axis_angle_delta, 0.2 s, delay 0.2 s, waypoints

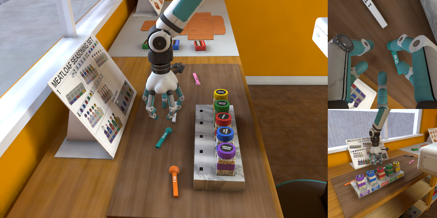R 654 65 81, 0 0 -100, 1 100 0, 56, tips 0 -36 147, 34 -11 147, 21 29 146, -21 29 147, -34 -11 146. Base. Camera 547 973 660, 10 -84 -53, -100 -9 -4

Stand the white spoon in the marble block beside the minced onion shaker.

position: 0.0 -0.1 0.0; rotation: -0.23 0.52 -0.82 0.4; gripper: 5.5; thumb: 0.0 0.0 0.0; index: 0.0 0.0 0.0; middle: 0.1 -0.1 0.0; ring: 0.1 0.0 0.0; little: 0.0 0.0 0.0
base: -1.0 -4.9 -0.1
